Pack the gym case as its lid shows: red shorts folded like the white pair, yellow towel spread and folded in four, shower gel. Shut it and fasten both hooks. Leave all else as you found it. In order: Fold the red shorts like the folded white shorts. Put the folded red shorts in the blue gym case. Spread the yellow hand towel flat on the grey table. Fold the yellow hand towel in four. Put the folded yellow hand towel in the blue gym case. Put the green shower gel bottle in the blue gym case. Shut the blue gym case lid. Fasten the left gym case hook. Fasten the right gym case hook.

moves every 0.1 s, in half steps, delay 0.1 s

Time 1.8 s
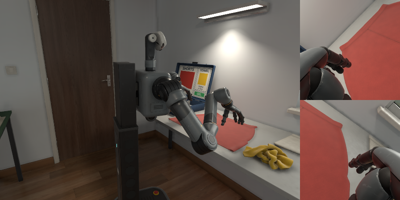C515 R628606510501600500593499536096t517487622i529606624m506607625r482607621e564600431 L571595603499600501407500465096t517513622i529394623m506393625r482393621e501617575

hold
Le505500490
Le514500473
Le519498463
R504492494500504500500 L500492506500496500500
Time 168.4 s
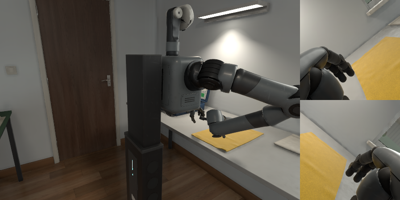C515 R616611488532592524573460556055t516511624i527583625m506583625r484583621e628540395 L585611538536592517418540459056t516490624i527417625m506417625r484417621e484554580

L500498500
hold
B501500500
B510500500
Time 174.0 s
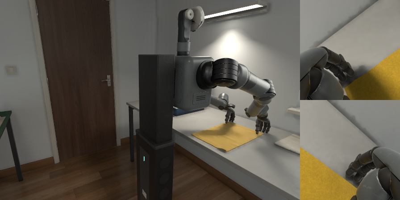C515 R700636545496600497581505559057t516510624i527584625m506584625r484584621e639546463 L663638591496600497420495440058t517490624i527416625m506416625r484416621e559560578

hold
hold
hold
R500498500
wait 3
L500502500
R500504498 L500504500
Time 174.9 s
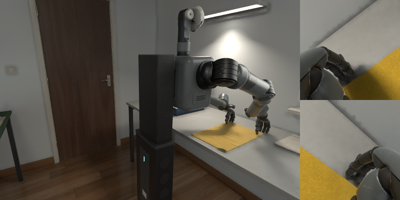C515 R700636545496600497581505559057t516510624i527584625m506584625r484584621e640546462 L663638591496600497420495440058t517490624i527416625m506416625r484416621e559560578

R500508498500500502500 L500506500
R498508500 L500508500
R498510500 L500510500
L500510500500500502500
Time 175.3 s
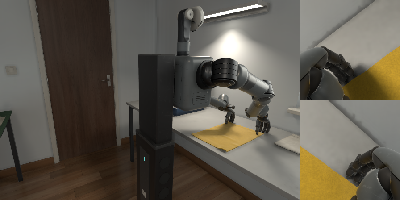C515 R700636545496600497581505559057t516510624i527583625m506583624r484584621e639546463 L663639591496600497420495440058t517490624i527416625m506416625r484416621e560560577

Rm500501501 L498512500
R498510500m500501501
Rt501502500i500499500m500500501r500495500 L498512498t500498500i500501500m500501500r500505500
R496512498498500504500t501508500i500495500m500498500r501493500 L496512498498500504500t500490500i500505500m500503500r501506500
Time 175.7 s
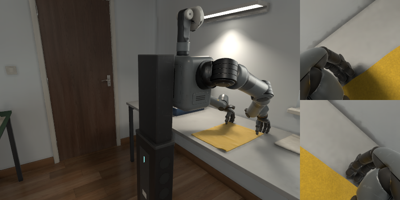C515 R700636545496600498581505559057t516510624i527583624m506583624r484584621e639547463 L663639591496600498420496440058t517491624i527416625m506416624r484416621e560560577

R494512496t501516499i499491500m500496500 Lt501482498i499510499m500505499
R492512495498500504500t502526495i499485498m500492499 L494512496t502472495i499517498m500509499
R492512495t502526494i499484498m500490499r500496500 L492512495496500504500t502473493i498519497m500510498r500504500
R492510495496500504500t502522493i499483497m500489498r501494500 L492510495496500506500t501479494i499517498m500511499r501507500
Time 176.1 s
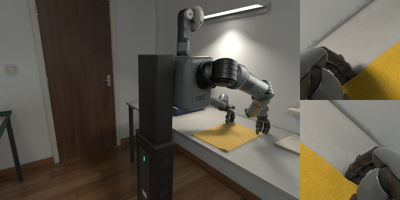C515 R700636545495600497581505559039t517524623i526577624m506580624r485578621e639546463 L663639591496600497420495440037t518475622i526422624m506421624r485421621e559560577

R492508495t500509498i499491499m500491500r501492500 L494510498t500491498m500509500r501510499
R492508495498500504500t499498502i500497500r501491500 L496508498t499503502i500503500r501509500
R494508496498500504500t499494503i500500501r500495500 L494508496498500504500t499506503i500500501m500502501
R494508496t499489503i500504501m500502501r500499500 L492510495t499511504i500496501m500498501r500499500
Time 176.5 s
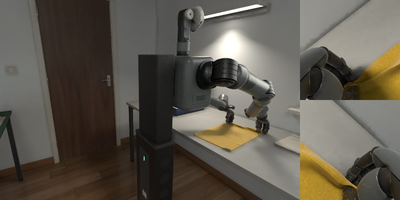C515 R698637544494600496581507559009t519541619i525563623m506568623r485570621e640546462 L662640590494600496420493440008t518459619i525436623m506432623r485431621e559560577

R494510496498500504500t499486504i501506502m500502502r500503500 Lt499514504i500495502m500497502
R494510496t499487503i501506502m500503502 L494510496498500504500t499514503i501494501m500497501
R492512495498498504500i500504502m500500502r500500499 L494510496t499509502i500497502m500500502r500501500
R492512495t499495501m500499501r500499500 L494512496498500504500t500506501i500497501
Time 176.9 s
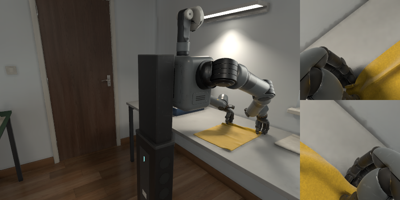C515 R698636543493600495581509558024t517528623i525566624m506570624r485570621e640546462 L661639589493600495420492440023t517472623i525433624m506431624r485430621e559560577

R492512495496500504500t499502501i500499501m500496501r500497500 L494512496t500500501i500499501m500501501r500504500
R492514495t500511498i500495499m500498499r500495500 L494514496498500506500t501487498i500504499m500502499r500505500
R492514495t502524494i499488497m500495498r500495500 L494512496t502475493i499511497m500505498
R493512493498500504500t504533488i498481494m500492497r500495500 L492512495t504466487i499518495m500509497
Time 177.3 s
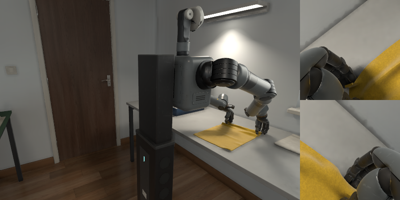C515 R697636543492600495580510559025t516527624i525568625m506567625r486567621e641545461 L660639589492600494421490440026t517474624i526431625m506432625r486433621e558560578

R493510493496500504500t503526489 L492510495498502504500i499515496r500502500
R494506496496500504500i499488496m500494499r500497500 L494506496t502483492i499512496m500506498r500503500
R494508496t502518491i499487495m500495498r500497500 L494508496498500504500i499513496
R494508496498498504500t502519491i499486495m500494498r500497500 L494508496t502483492m500506498r500503500
